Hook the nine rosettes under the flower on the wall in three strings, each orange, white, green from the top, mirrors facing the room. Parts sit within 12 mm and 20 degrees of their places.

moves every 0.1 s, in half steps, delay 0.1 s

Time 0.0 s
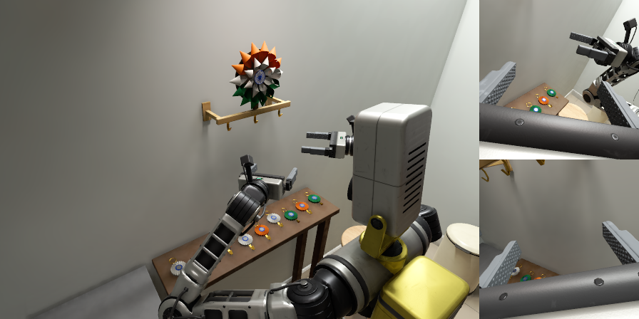C530 R553605462406507535535501594110e619668466 L523605421543509590590488458110e461657349

hold
R500498500 L500498500
R500490500e500490500 L500490500e500490500
R500478500e500478500 L500478500e500478500
R500468500e501468498 L500468500e501468498
R500460500e500460500 L500460500e500460500
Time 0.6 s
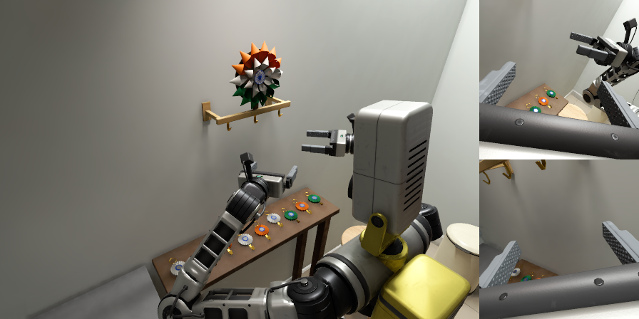C530 R553601462406507535535501594110e619664466 L523602421543509590590488458110e461653349

R500450500e498450504 L500450500e500452504
R500448500e497448505 L500448500e499450506
R500454500e499454502 L500454500e499454502
R500456500e500456500 L500456500e500456500
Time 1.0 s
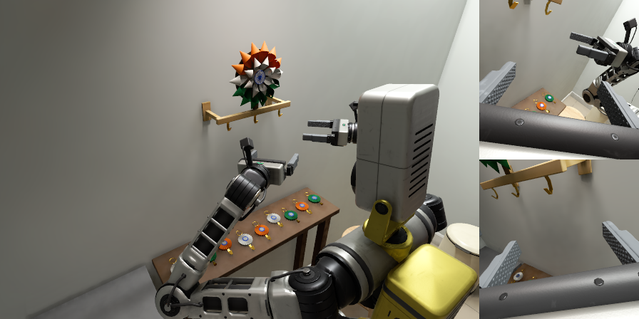C530 R553592463406507535535501594110e619655467 L523593421543509590590488458110e461645350

R500456500e500456500 L500456500e500456500
R500460500e500460500 L500460500e500460500
R500464500e500464500 L500464500e501462498
R500464500e500464500 L500464500e501462498
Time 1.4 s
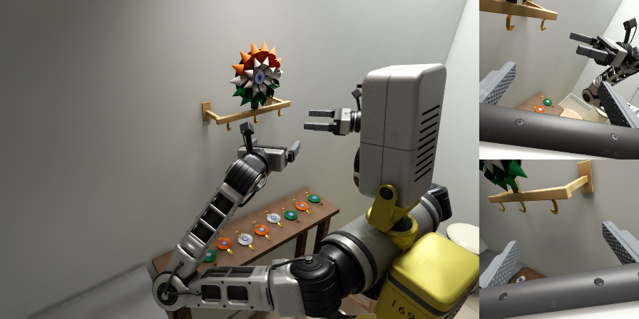C530 R553582463406507535535501594110e619644467 L523583421543509590590488458110e461634350

R500462500e500462500 L500462500e500462500
R500462500e500462500 L500462500e500462500
R500462500e500462500 L500464500e500464500
R500464500e501464498 L500464500e500464500
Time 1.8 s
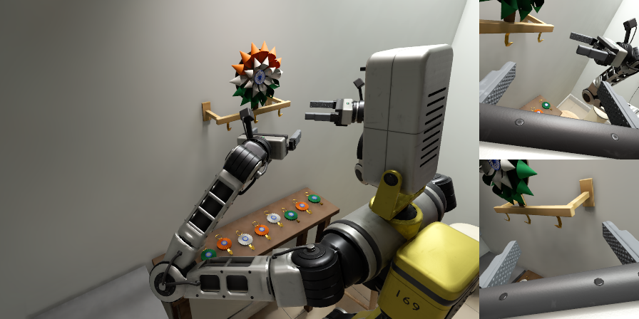C530 R553575463406507535535501594110e619638467 L523575421543509590590488458110e461628350

R500462500e501462498 L500460500e500462500
R500456500e500456500 L500456500e500456500
R501456498e500456500 L500458500e500458500
R500458500e500458500 L500458500e500458500
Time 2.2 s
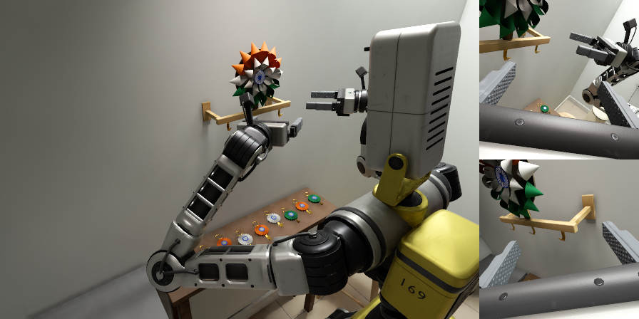C530 R553566463406507535535501594110e619630467 L523567421543509590590488458110e461619350

R500458500e500458500 L500458500e500458500
R500458500e500460500 L500458500e500458500
R500460500e500460500 L500460500e500460500
R500464500e501466498 L500464500e501464498
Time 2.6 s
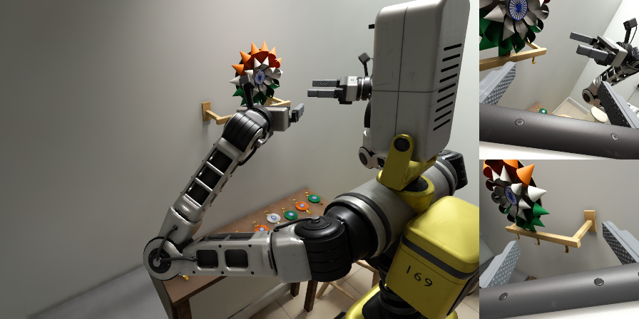C530 R553557462406507535535501594110e619620467 L523558421543509590590488458110e461610350

R500472500e505474496 L500472500e502470492
R500484500e503484495 L500484500e501482494
hold
L500498500
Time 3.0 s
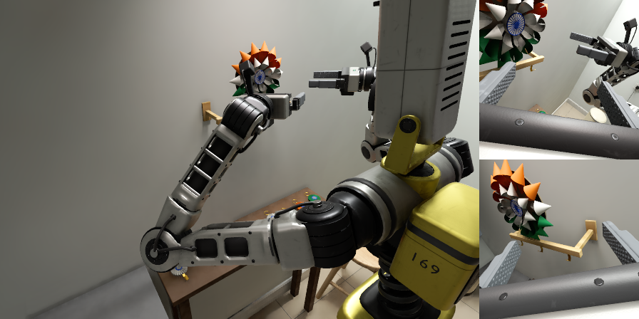C530 R553552462406507535535501594110e619615466 L523552421543510590590488458110e461604349

hold
hold
hold
L491518504493500501460
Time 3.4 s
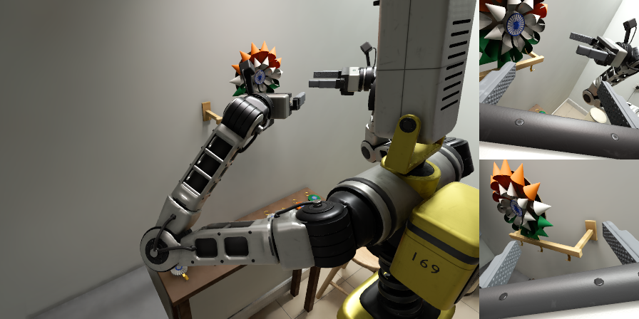C530 R553552463406507535535501594110e619615466 L523552421543509590590488458110e461604349

L480542507486498501460
L472568510480496503472
L466588511476494503500
L463604514470492504500
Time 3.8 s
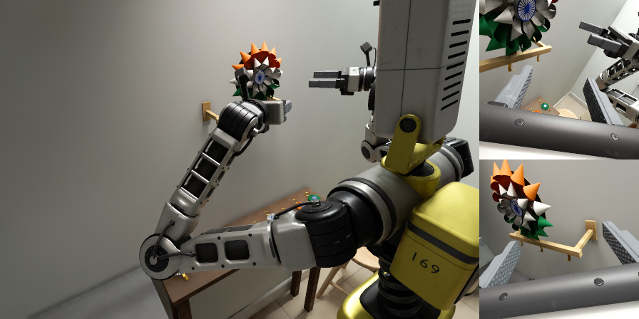C530 R553552463406507535535501594110e619615466 L519560422542518589591485460067e461607345

L463610514468488508500
L463612514468486508500
L463612514468484508500
L463612514469482510500
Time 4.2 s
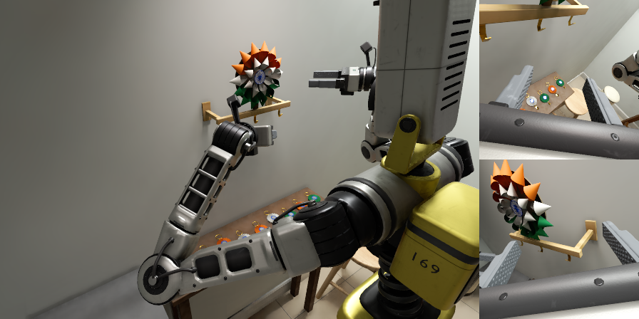C530 R553551463406507535535501594110e619615466 L512583425534539586594482471067e462611335

L463612514469480510500
L464612512469478510500
L464612512471476511500
L466610511474474511500
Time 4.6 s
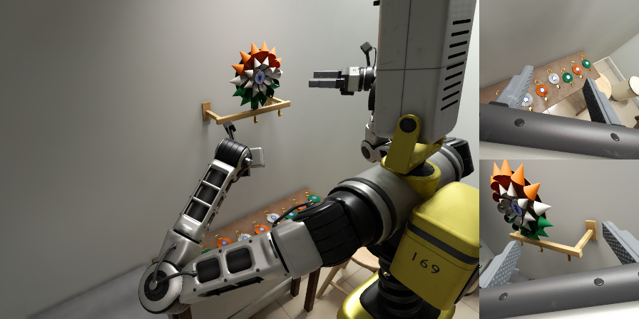C530 R553551462406507535535501594110e619615466 L504607428519559578598484489067e464614332

L466610511473472508500
L466610511473472508500
L466610511476472507500
L466608511477470505500
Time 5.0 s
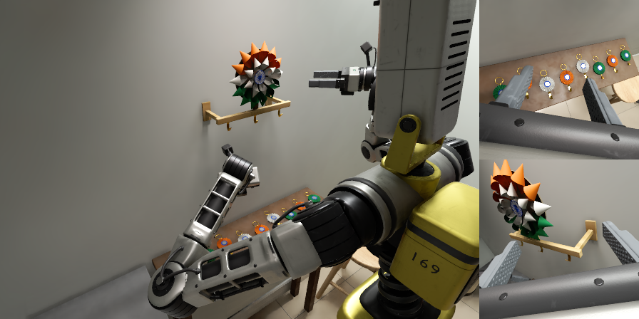C530 R553551462406507535535501594110e619615466 L496631431500575567599490511067e466620336

L469608510477470504500
L471608511478470502500
L470608509479470500500
L472608510480470498500
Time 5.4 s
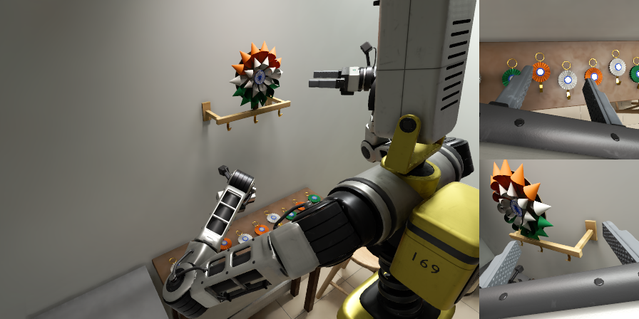C530 R553551463406507535535501594110e619615466 L489655433485584551594497534067e471628341

L472606510481470497500
L477604508483470493500
L481596506486472492500
L486578504489480491500
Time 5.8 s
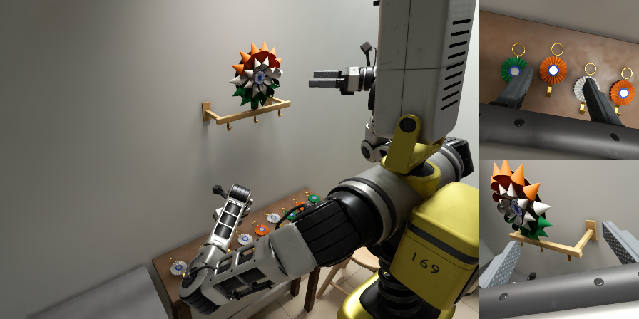C530 R553551463406507535535501594110e619615466 L484678435478591534584500554067e477635347

L492556502492486493500
L497528501497492496500
L500508500
hold
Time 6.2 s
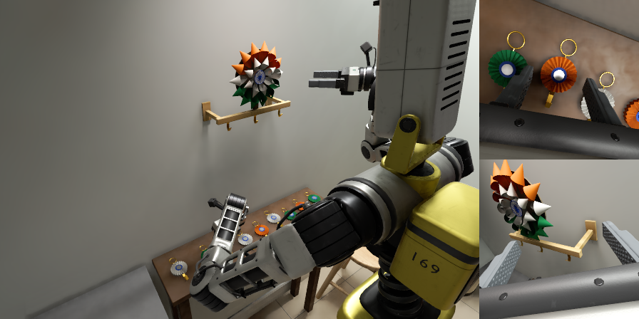C530 R553551463406507535535501594110e619615466 L482690436478594526577500563067e481639350

hold
hold
L498516504500494500500
L496530507500490500500
L500536504
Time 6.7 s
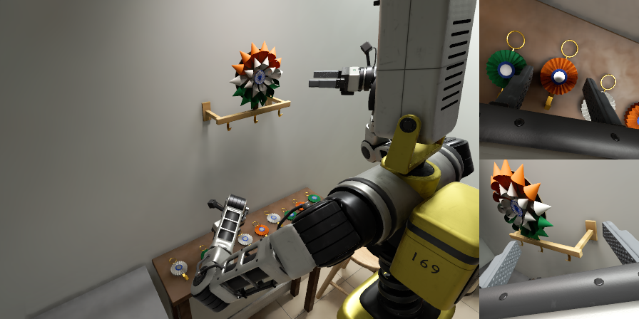C530 R553551462406507535535501594110e619615466 L481694436477594525575500566067e483640351

L501528503500498500500
L500518500
L500508500
hold
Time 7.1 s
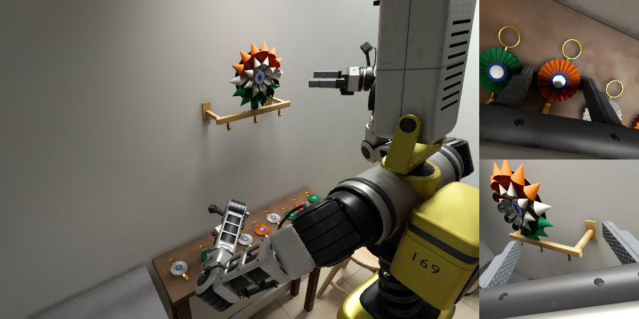C530 R553551463406507535535501594110e619615466 L481698437477594525574500567067e484641352

hold
L500500500500500500484
hold
hold
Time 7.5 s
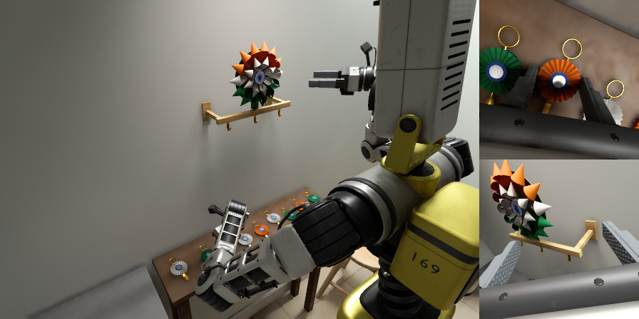C530 R553551463406507535535501594110e619615466 L481698437477594525574500567054e484641352

L500500500500500500496
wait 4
L496494498505504496500
L492486498511510492500
L486474497516516491500
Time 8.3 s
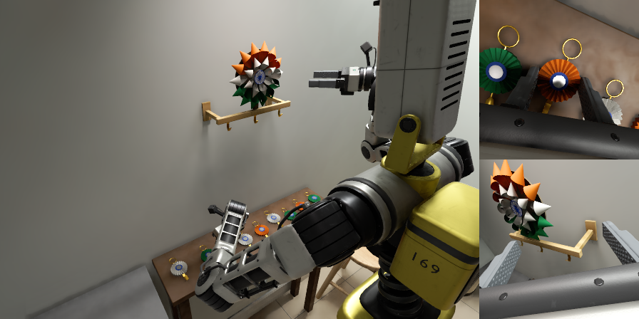C530 R553551463406507535535501594110e619615466 L481697437479594526575499566053e483641351

L484466496520520488500
L482460495524522486500
L481458494528522486500
L480456491530522487500
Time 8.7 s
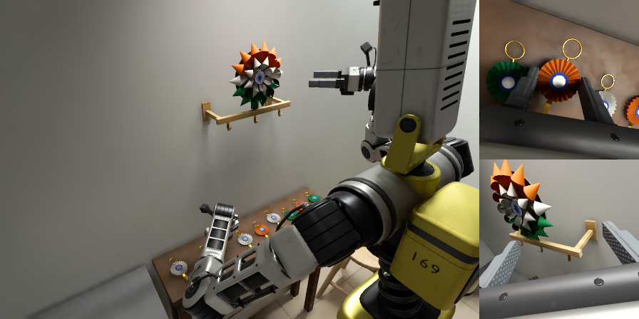C530 R553551463406507535535501594110e619615466 L477690436493589544583481552053e476635338

L479454488531520490500
L480450487533518491500
L482448483534518492500
L486446481535516494500
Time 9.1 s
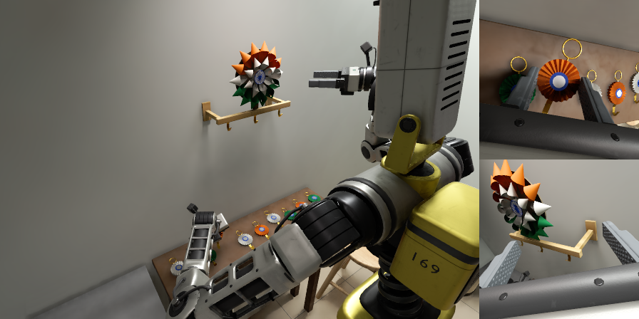C530 R553551463406507535535501594110e619615466 L474681433506579561587466535053e473630328

L487446479535512494500
L492444477537510495500
L495440477538510498500
L500438475538506501500
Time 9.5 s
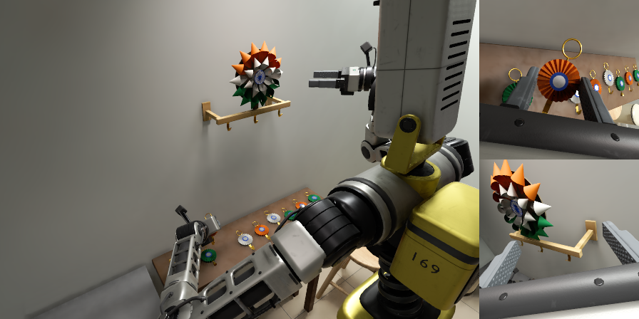C530 R553551463406507535535501594110e619615466 L471669429516560579588456516053e471622315

L505436478538504502500
L515434481539502503500
L519432486538500505500
L522434489537496507500
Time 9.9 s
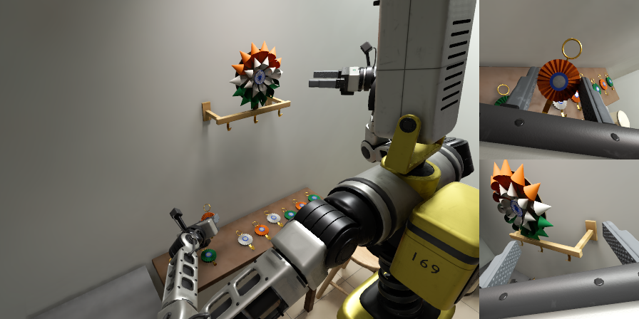C530 R553551463406507535535501594110e619615466 L472655424518536592589455500053e475621304

L524432493539492508500
L528430499538488510500
L529430502535486510500
L528428507533484511500
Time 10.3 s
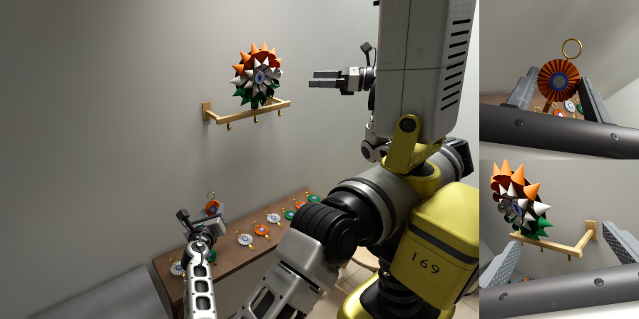C530 R553551462406507535535501594110e619615466 L477641422511510599592461494053e488631298

L526430510531482510500
L526430514528478511500
L527430517525474512500
L528430520523472513500
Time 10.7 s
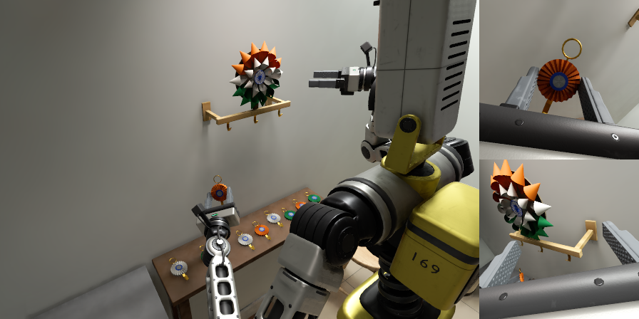C530 R553551462406507535535501594110e619615466 L482625424497488599595470499053e497639299

L524432518520470513500
R500500500 L520436518517466511500
L519440520513464509500
L519444520507464508500
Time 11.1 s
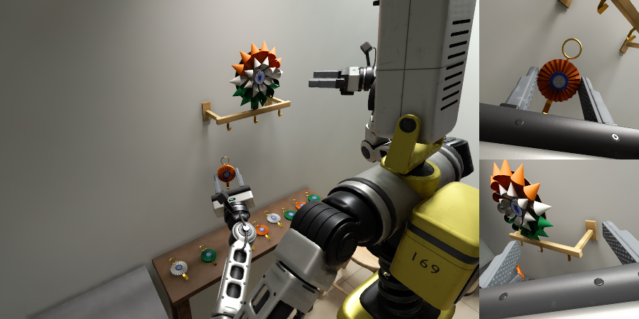C530 R553551462406507535535501594110e619615466 L488611428477472593596477517053e488637307

L519446520502464508500
L516450520501464507500
L513456518499466506500
L511466513500474504500
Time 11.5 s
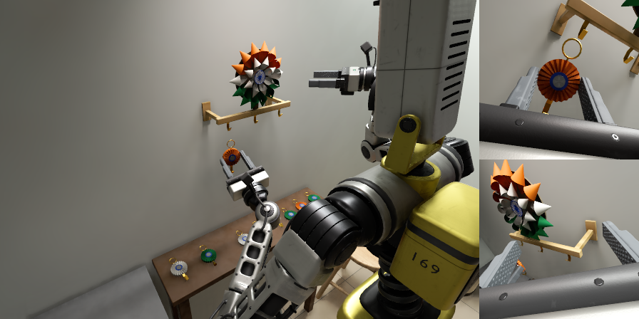C530 R553551462406507535535501594110e619615466 L492599432455467583589482541053e491647326

L509476509499482502500
L504488505499490502500
hold
hold
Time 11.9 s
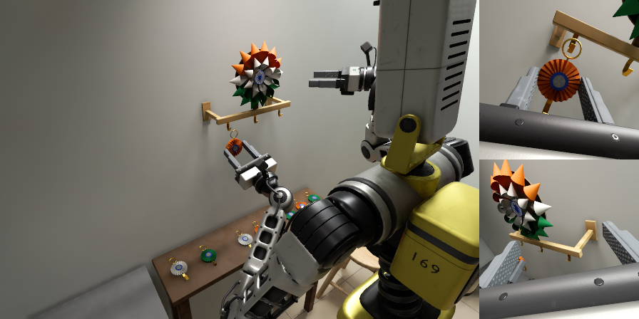C530 R553551463406507535535501594110e619615466 L494594435444467576583484554053e497652339

L494492515501500498500
L489486528502500496500
L484490532
L483502527
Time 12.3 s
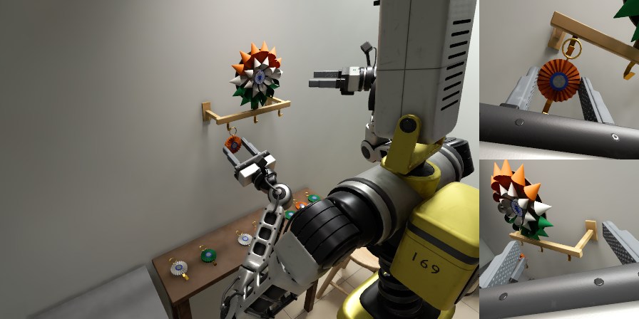C530 R553551462406507535535501594110e619615466 L492592437443466575582483554053e497652343

L488510518
L494516511
L498518504
L500518500
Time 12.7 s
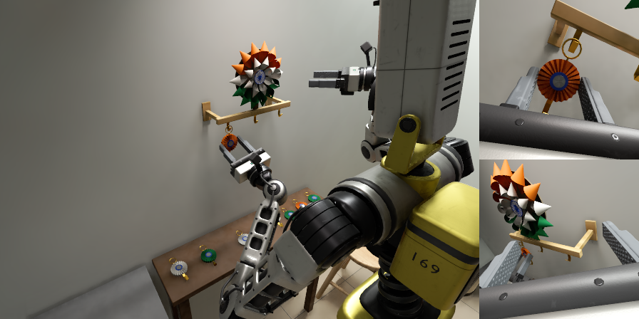C530 R553551462406507535535501594110e619615466 L490594442443466575582482554053e497651345

L501512498
hold
hold
hold
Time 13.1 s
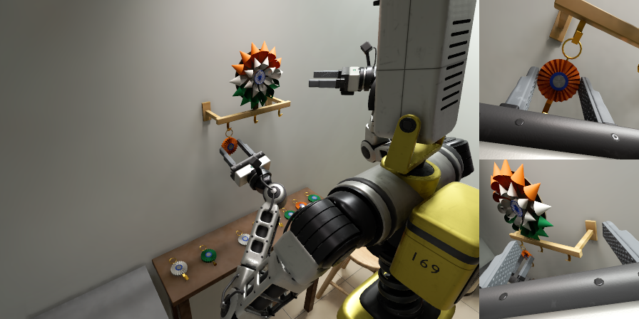C530 R553551462406507535535501594110e619615466 L490596442443467575582482554053e497652343

L500500500500500500514
hold
hold
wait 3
L509508491493500496500
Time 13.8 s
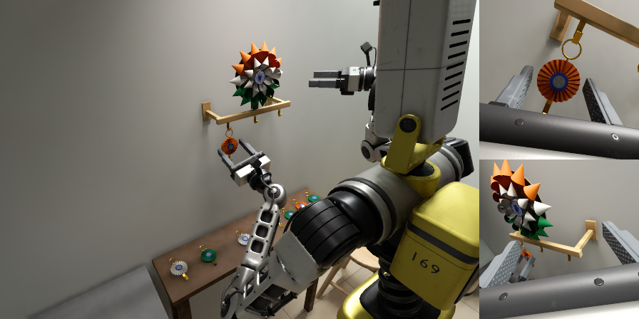C530 R553551462406507535535501594110e619615466 L490596442443467575582482554067e497652343

L519520486486502492500
L528542486479504488500
L530562491472504485500
L530574499468504483500
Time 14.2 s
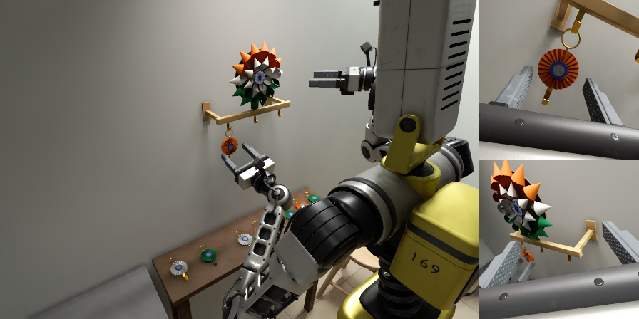C530 R553551462406507535535501594110e619615466 L493601439443476579582483555067e499652341

L529580505466504483500
L529584509464504482500
L526584510465504481500
L525582512465504481500
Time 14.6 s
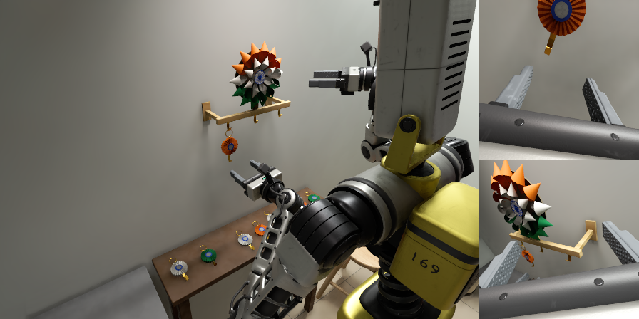C530 R553551462406507535535501594110e619615466 L500618440444504583582487556067e503654340

L525582512464504482500
L525582514464504482500
L524582515465504481500
L524584515465504481500
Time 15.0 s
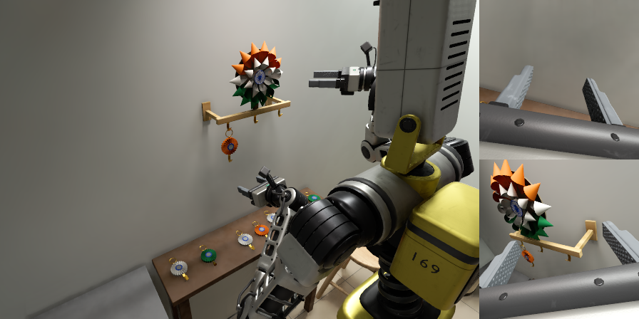C530 R553551462406507535535501594110e619615466 L505635442449532580582491557067e507656344

L524584515467504482500
L521582516467504482500
L521582516465504481500e522502530
L521584516465504481500e523500533
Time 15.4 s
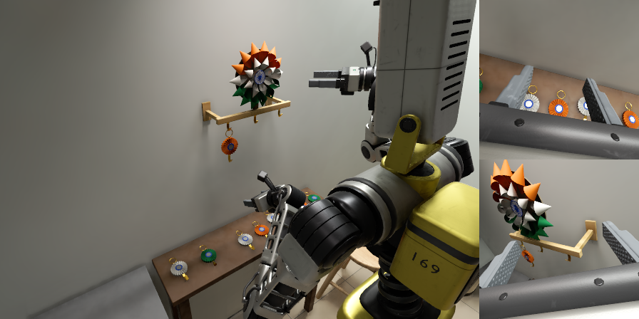C530 R553551462406507535535501594110e619615466 L511655446458561568583494556067e511656351

L523584517464506482500e520498534
L521582516464504482500
L519582515467504482500
L517580514468504483500
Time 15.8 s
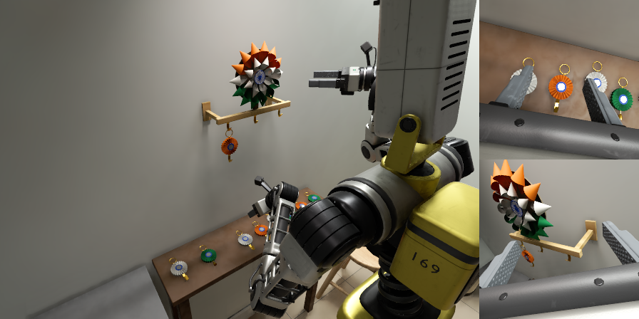C530 R553551462406507535535501594110e619615466 L515674450470581550584498555067e515655359

L517574514470504484500
L512558511475504486500
L508542507482502490500
L503522504491500495500
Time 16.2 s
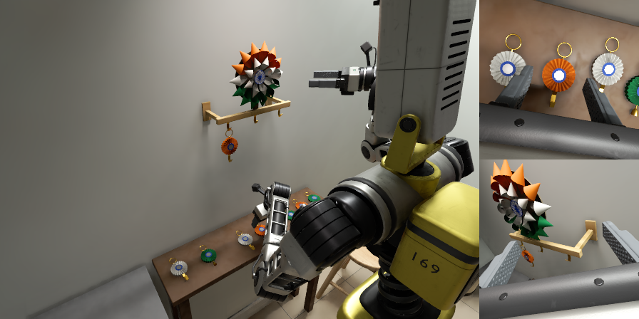C530 R553551463406507535535501594110e619615466 L518687452479592534585500553067e517654365

L502506501496500498500
L500500500
L500500500
L500502500
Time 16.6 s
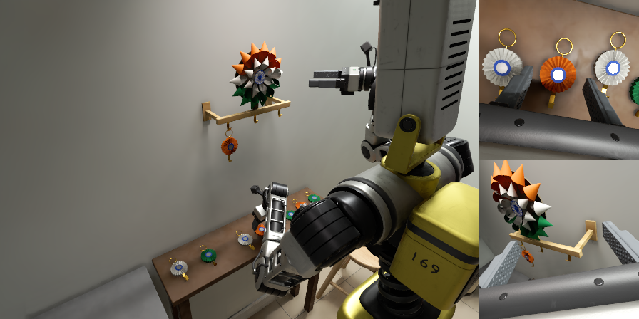C530 R553551462406507535535501594110e619615466 L518690453481594530585500552067e517653367

L499518502
L497534505500502500500
L498536504e509504496
L499528502
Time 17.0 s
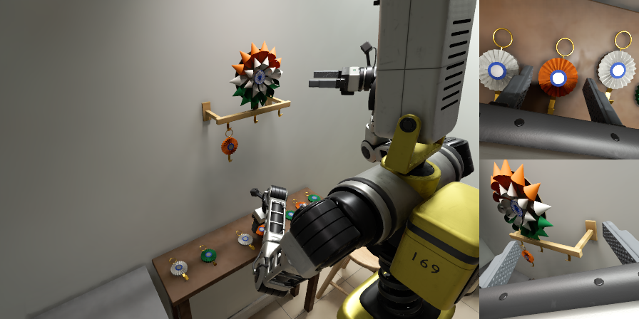C530 R553551463406507535535501594110e619615466 L518695454482594530586500552067e518653366

L502518501
L500508500
hold
hold
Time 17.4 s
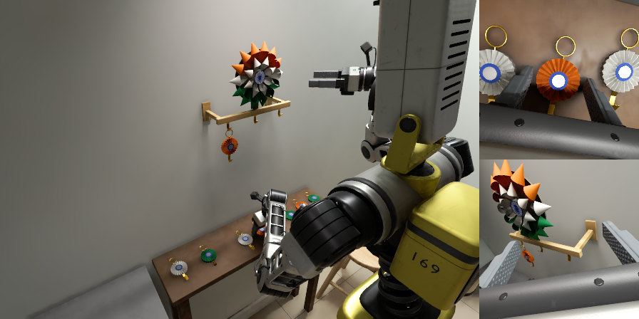C530 R553551462406507535535501594110e619615466 L518698454482594530586500552067e519654366

L498502499500500500484
hold
L500500500
L500500500500500500495
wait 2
L501482498507500504500
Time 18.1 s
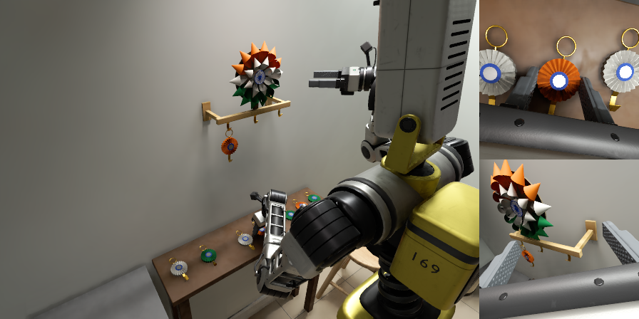C530 R553551462406507535535501594110e619615466 L518698454482594530586500552054e519654366

L502462496513500509500
L501440494520498513500
L499424493527498517500
L500414491531500519500
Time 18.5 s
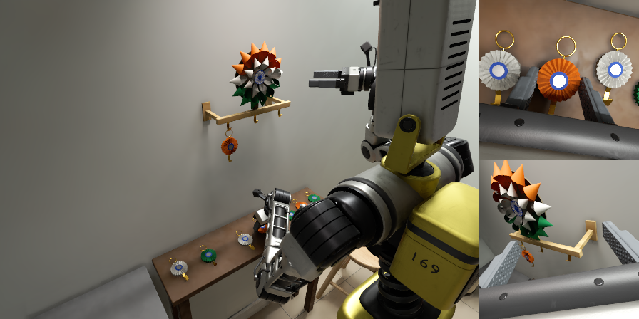C530 R553551462406507535535501594110e619615466 L518690453476589538585500552054e518655362

L500408491531500522500e495508468
L502406492533500523500e498506474
L500406491533498523500e494504478
L500408491534500521500e490502481
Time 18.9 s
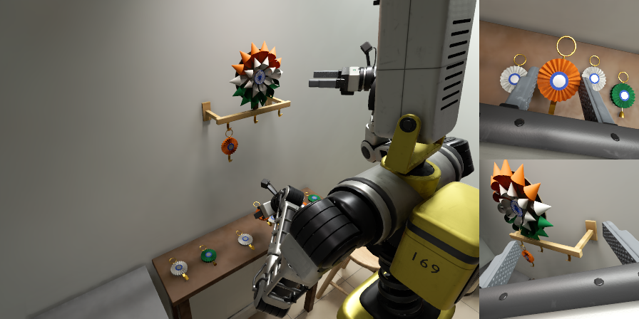C530 R553551462406507535535501594110e619615466 L518671451464573558585501552054e516656355

L499408493534500521500
L499406493534500521500
L498406495533498523500
L498406495533498523500
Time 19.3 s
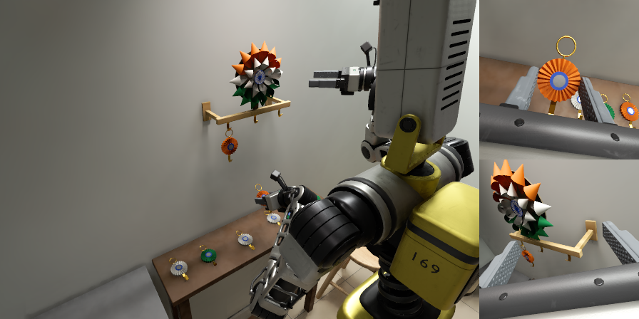C530 R553551462406507535535501594110e619615466 L518651449454550573585501553054e514657352

L498406495533500523500
L497406496534500521500
L496406498532500520500
L496406498534500521500
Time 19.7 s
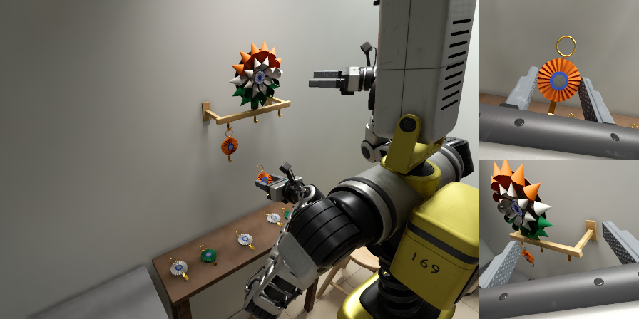C530 R553551462406507535535501594110e619615466 L518628448447519583584501554054e509655353

L494408499533498523500
L492408502533498523500
L493408505532500520500
L490412510532500520500
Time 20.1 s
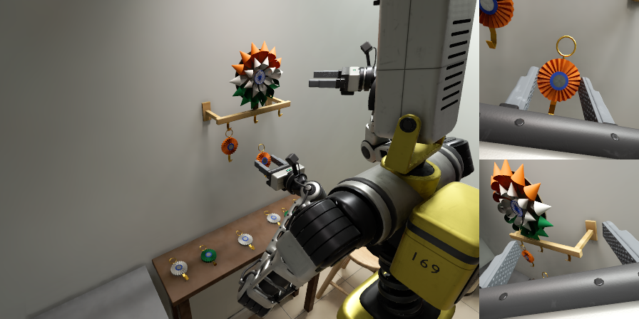C530 R553551462406507535535501594110e619615466 L517611448446494584584501555054e506653356

L485420515531500519500
L483440518524500515500
L484460521517500511500
L482484524510500508500
